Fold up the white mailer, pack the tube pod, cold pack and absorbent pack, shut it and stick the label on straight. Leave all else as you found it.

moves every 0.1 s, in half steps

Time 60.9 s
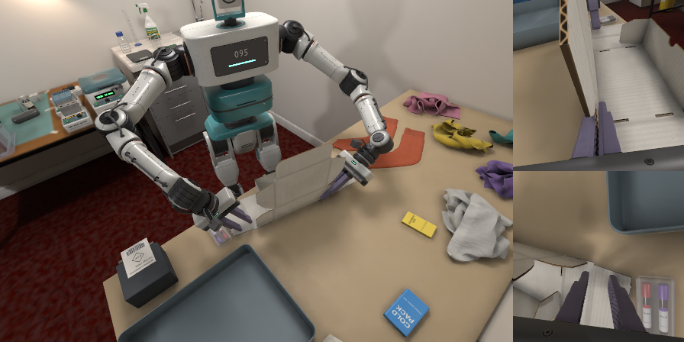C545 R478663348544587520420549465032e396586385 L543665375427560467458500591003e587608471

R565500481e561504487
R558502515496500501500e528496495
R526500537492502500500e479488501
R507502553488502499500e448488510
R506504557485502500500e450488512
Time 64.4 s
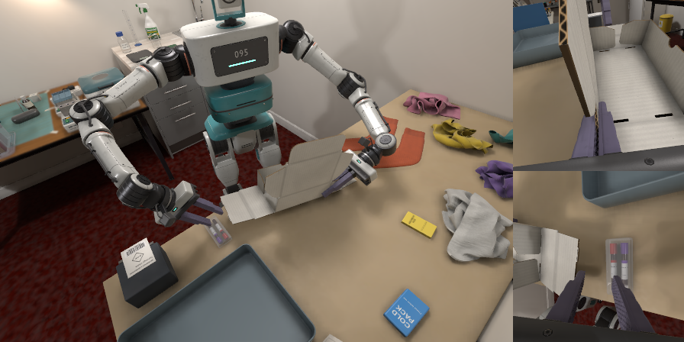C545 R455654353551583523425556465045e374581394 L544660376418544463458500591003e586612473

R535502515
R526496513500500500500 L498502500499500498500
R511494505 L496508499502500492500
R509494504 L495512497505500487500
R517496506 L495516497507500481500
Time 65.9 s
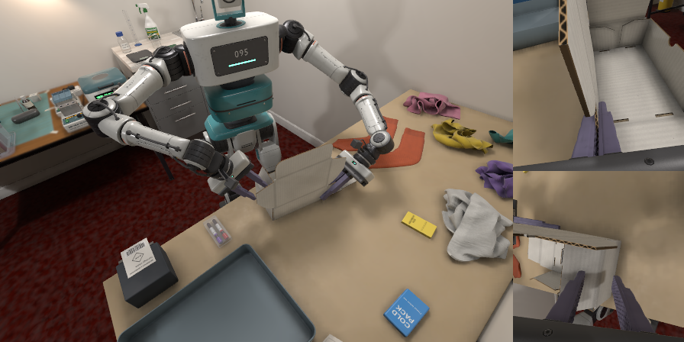C545 R492645370548585522423552464045e390577385 L543665375427560467459500591003e587608471

R529526516485498533500
R520530511480498547500
R509530504478500548500
R500528500479500544500
R497526497482500537500e583474498
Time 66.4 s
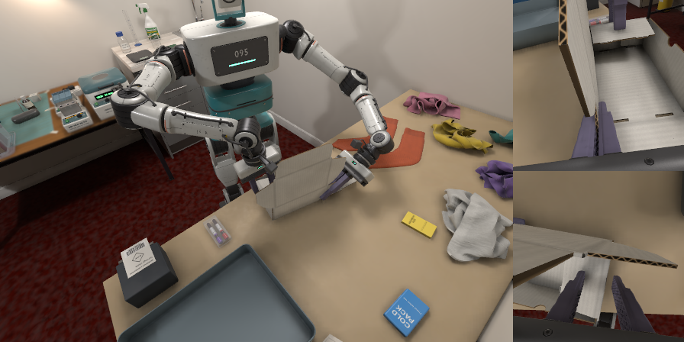C545 R496652372510599504410511458045e415569381 L543665375427560467459500591003e587608470

R497528497489500528500e565486502
R502540500494500515500
R507552504
R500550502
R490536498
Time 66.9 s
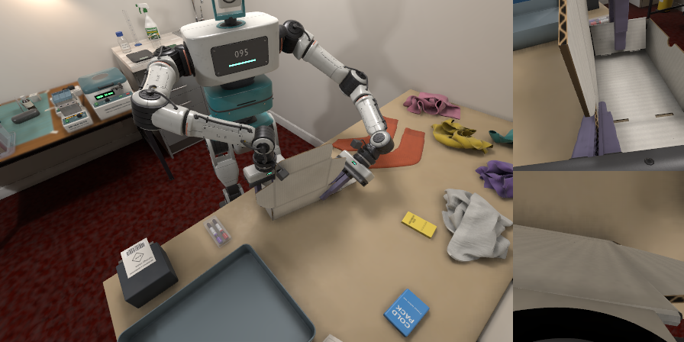C545 R496663372500600500410500457045e426571381 L543665375427560467459500591003e587608470

R491520496
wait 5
R500500500 L502502500
hold
hold
hold
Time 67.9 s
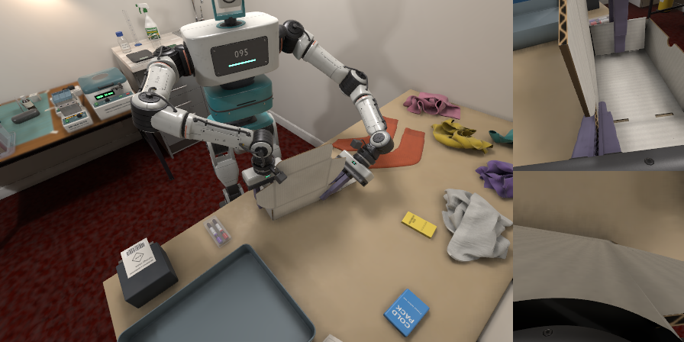C545 R496664372501600500409500458045e425573381 L543665375427560467459500591003e587608471

R496500507500502500461
R491498512500504500500
R488498507
R489498501
hold
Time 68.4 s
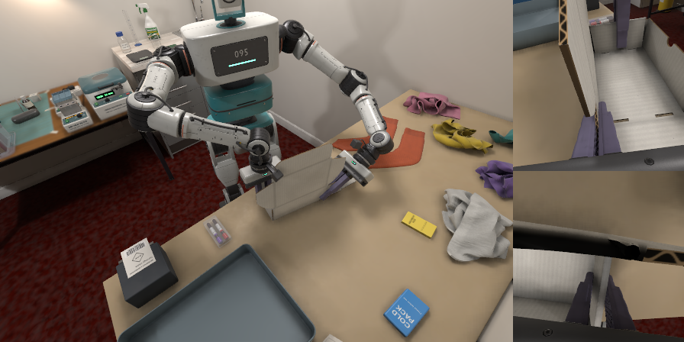C545 R493664373501600500409501459010e423572381 L543665375427560467459500591003e587608471

R497498497
hold
R502500500
R502508500
R500518500
R500528500
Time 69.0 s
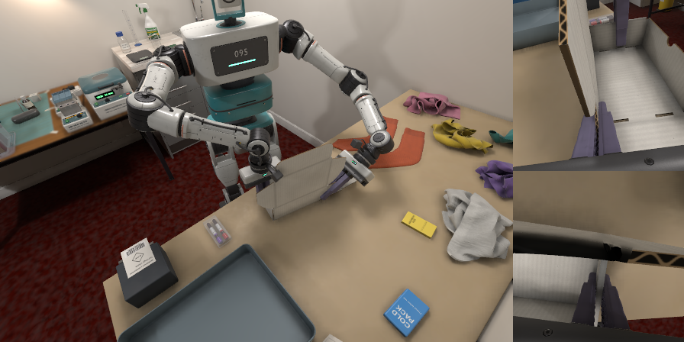C545 R494664373501600500409500459009e423572381 L543665375427560467459500591003e587608471

R500534500
R500522500
R500508500
R500506500
hold
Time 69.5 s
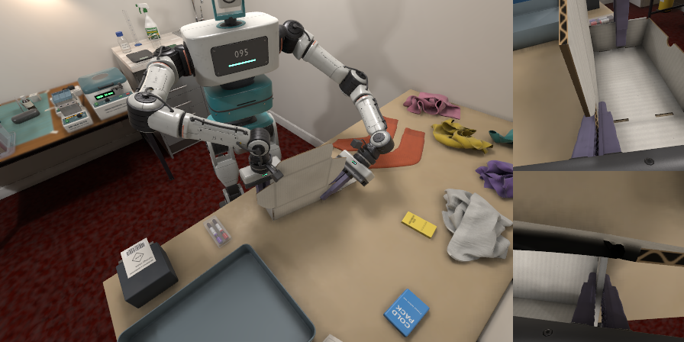C545 R494664373500600499409500459009e423573381 L543665375427560467459500591003e587608471

hold
R500506500502500500513
hold
hold
hold
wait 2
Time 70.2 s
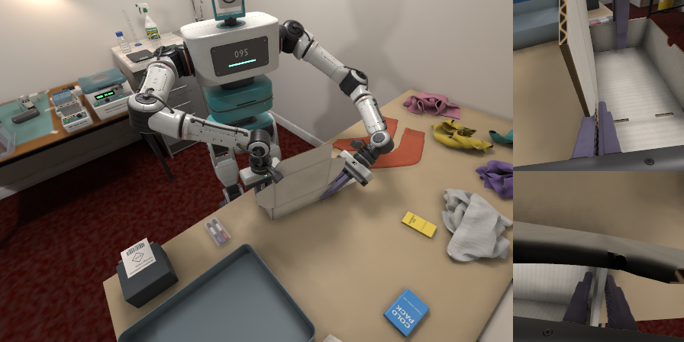C545 R494665373500600500409500459022e423573381 L543665375427560467459500591003e587608471

R503482497e504484499
R506454491
R506432491
R501424494
R510440502
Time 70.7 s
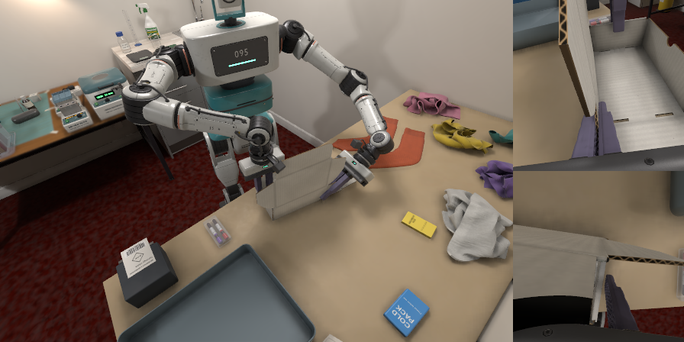C545 R495654372500600500409500459022e422566381 L543665375427560467459500591003e587608471

R526476513
R530506514
R515520508
R502528500e508510500
R500534500e508510500
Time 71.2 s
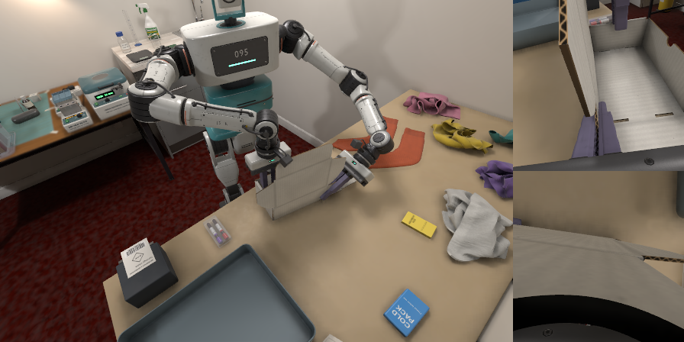C545 R499651374500600500409500459022e427566381 L543665375427560467459500591003e587608471

R500540500
R498544500
R495546497
R495528495500500498500 L504502499
hold
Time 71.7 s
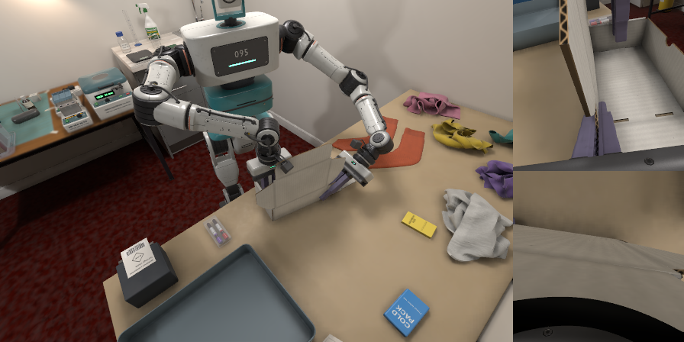C545 R500657374500600500409500458021e428568381 L543665375427560467459500591003e587608471

hold
hold
R500502500
R505496503
R505484503
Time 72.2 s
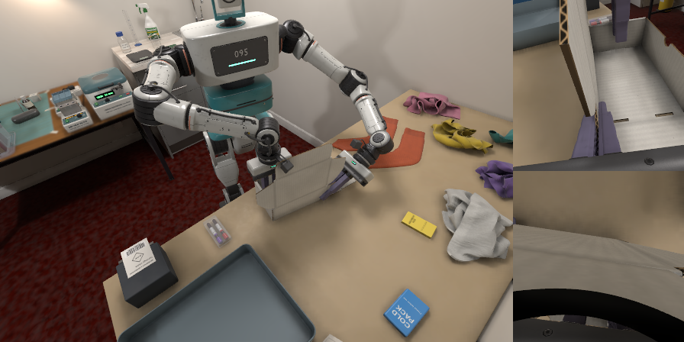C545 R500656374500600500409500458022e428568382 L543665375427560467459500591003e587608471

R502470500
R499466498
R497470497
R493482496
R489492495
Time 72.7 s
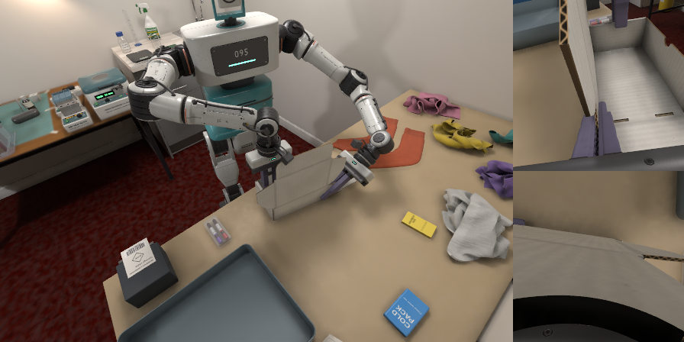C545 R500649374500600500409500458022e426565381 L543665375427560467459500591003e587608471

R490498498
hold
hold
hold
R502512499
R502522499
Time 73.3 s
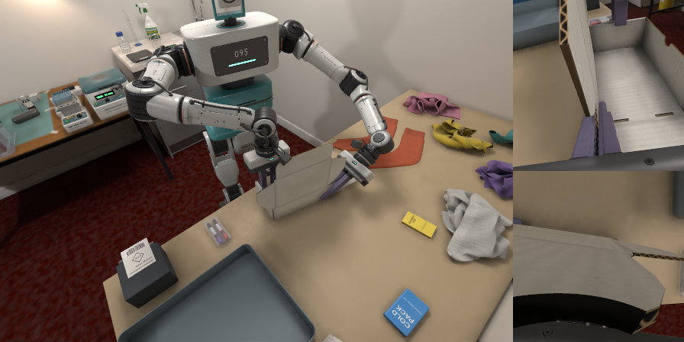C545 R499650373500600500409500458022e426565381 L543665375427560467459500591003e587608471

R500526500
R500530500
R500538500
R498544501502498500500
hold
